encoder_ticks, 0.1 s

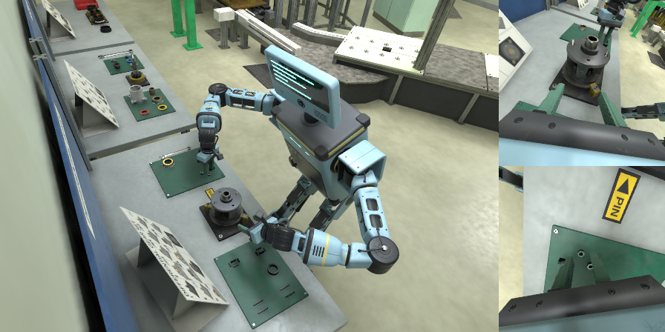R joints 111 55 -90 115 -94 87 -59, 458 -256 44, 1 1 -100, 88 47 1, 32. L joints 100 64 -80 112 -53 44 -55, 483 155 122, 12 -85 -51, -99 -14 0, 64. Torso joints 418. Base. Camera 899 770 1134, -40 -60 -69, -86 51 5
3310,2675,1024,3351,979,3037,1381,32,3180,2776,1137,3322,1440,2546,1425,64,418,0,0,2048

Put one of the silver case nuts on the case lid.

3310,2675,1024,3349,978,3038,1375,32,3181,2775,1137,3321,1440,2546,1426,64,418,0,0,2048
